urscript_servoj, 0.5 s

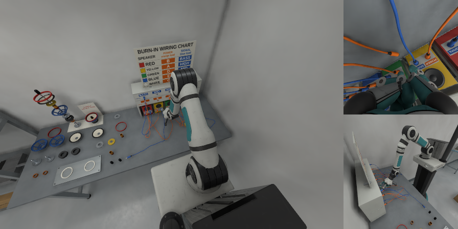R joints 3 54 112 -10 -29 4, 669 -12 49, 66 5 -75, 74 5 67, 49, tips 0 40 58, -14 9 69, 17 23 147, -17 23 146, 11 0 74. Torso joints 780. Base. Camera 13 162 918, 57 -20 -80, -33 -94 0
servoj([0.0538, 0.9456, 1.9617, -0.1717, -0.4994, 0.0653])
rq_move(176)
set_thumb([0.000, 0.040, 0.058])
set_index([-0.014, 0.009, 0.069])
set_middle([0.017, 0.023, 0.147])
set_ring([-0.017, 0.023, 0.146])
set_little([0.011, 0.000, 0.074])
set_torso([0.780])
set_base([0.000, 0.000, 0.0000])

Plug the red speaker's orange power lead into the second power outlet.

servoj([0.0874, 1.0358, 1.9448, -0.2274, -0.5778, 0.0529])
rq_move(178)
set_thumb([0.000, 0.038, 0.080])
set_index([0.006, -0.002, 0.024])
set_ring([-0.017, 0.024, 0.146])
set_little([-0.005, 0.005, 0.020])
